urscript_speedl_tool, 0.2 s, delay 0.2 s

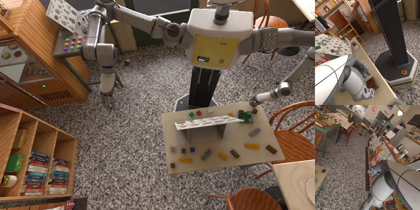R -291 711 423, 0 100 0, -26 0 -96, 104, tips 9 -10 133, 25 112 135, 6 113 135, -11 113 131. L 649 1230 612, 0 100 0, 100 0 4, 39, tips 14 -23 134, 25 -78 135, 7 -79 135, -11 -43 71. Base. Camera 1268, -10 88 46, 99 11 0

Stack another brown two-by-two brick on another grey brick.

speedl(in_tool([0.000, 0.000, 0.000, 0.00, 0.00, 0.00]), a=5) # right
rq_move(0) # right
set_thumb([0.000, 0.000, 0.000]) # right
set_index([0.000, 0.000, 0.000]) # right
set_middle([0.000, 0.000, 0.000]) # right
set_ring([0.000, 0.000, 0.000]) # right
speedl(in_tool([0.000, -0.003, 0.022, 0.00, 0.00, 0.00]), a=5) # left
rq_move(179) # left
set_thumb([0.006, -0.019, 0.000]) # left
set_index([0.000, 0.015, 0.000]) # left
set_middle([0.000, 0.020, 0.000]) # left
set_ring([0.000, 0.000, 0.000]) # left
set_base([0.000, 0.000, 0.00])
